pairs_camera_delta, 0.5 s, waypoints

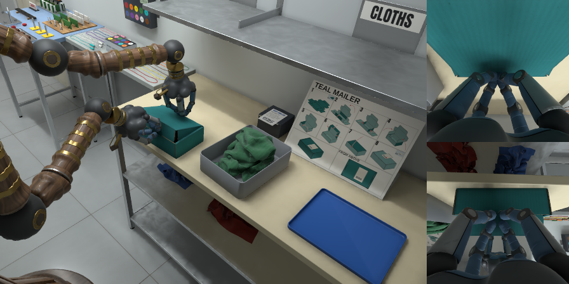R -237 -48 1319, 46 19 86, -21 -93 32, 16, tips 0 -19 179, 19 1 179, 0 17 178, -18 -2 178. L -131 -126 1414, 5 72 69, -100 8 -2, 0, tips 0 8 177, 8 -2 179, -1 -12 181, -9 -1 180. Base. Camera 1733, 4 -79 -61

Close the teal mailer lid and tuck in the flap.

R: position x=-1 y=+9 z=+5 rotation rx=-0.4 ry=-0.3 rz=+0.4 grip=+8 thumb thumb_x=+0 thumb_y=+0 thumb_z=+0 index index_x=+0 index_y=+0 index_z=+0 middle middle_x=-2 middle_y=+7 middle_z=+3 ring ring_x=-6 ring_y=+5 ring_z=+2 | L: position x=-3 y=+13 z=+6 rotation rx=-0.3 ry=-0.1 rz=+0.2 grip=-1 thumb thumb_x=+0 thumb_y=-28 thumb_z=-21 index index_x=-43 index_y=+3 index_z=-36 middle middle_x=+1 middle_y=+49 middle_z=-41 ring ring_x=+46 ring_y=+1 ring_z=-39 | base forward=+0 left=+0 turn_left=+0.0
